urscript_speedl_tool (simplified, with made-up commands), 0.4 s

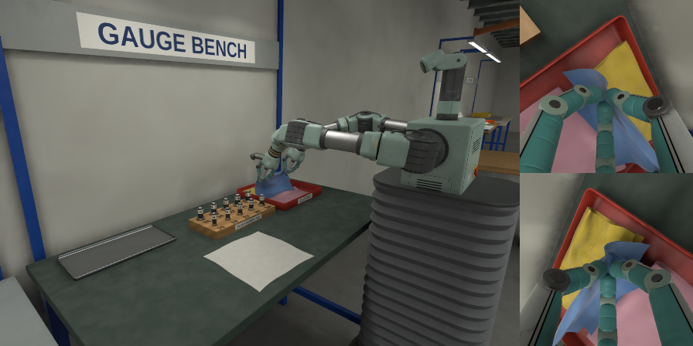R 140 408 1555, -38 86 34, 64 52 -57, 4, tips 0 -8 147, 8 7 147, -9 7 147. L 5 407 1404, -38 86 35, -64 -52 57, 5, tips 0 7 146, 10 -7 147, -9 -7 147. Base. Camera 1372, 0 26 97, 100 0 0

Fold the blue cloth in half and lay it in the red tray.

right: speedl(in_tool([-0.001, -0.011, 0.049, 0.06, -0.01, 0.01]), a=5)
right: rq_move(255)
right: set_thumb([0.000, 0.000, 0.000])
right: set_index([0.000, 0.000, 0.000])
right: set_middle([0.000, 0.000, 0.000])
left: speedl(in_tool([0.002, 0.012, 0.051, -0.06, 0.01, 0.01]), a=5)
left: rq_move(255)
left: set_thumb([0.000, 0.000, 0.000])
left: set_index([0.000, 0.000, 0.000])
left: set_middle([0.000, 0.000, 0.000])
set_base([0.000, 0.000, 0.000])
